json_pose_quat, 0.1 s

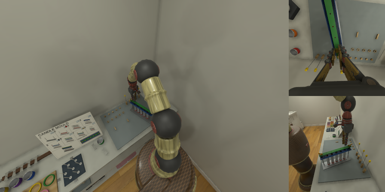R 622 -165 252, 0 0 -100, -15 99 0, 11. Base. Camera 40 143 1057, 52 -39 -76, -60 -80 0
{"arm": {"position": [0.622, -0.165, 0.252], "rotation": [0.000, -0.074, 0.997, -0.002], "gripper": 0.011}, "base": [0.000, 0.000, 0.000]}

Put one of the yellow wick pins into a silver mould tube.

{"arm": {"position": [0.623, -0.165, 0.241], "rotation": [-0.001, -0.073, 0.997, -0.002], "gripper": 0.009}}
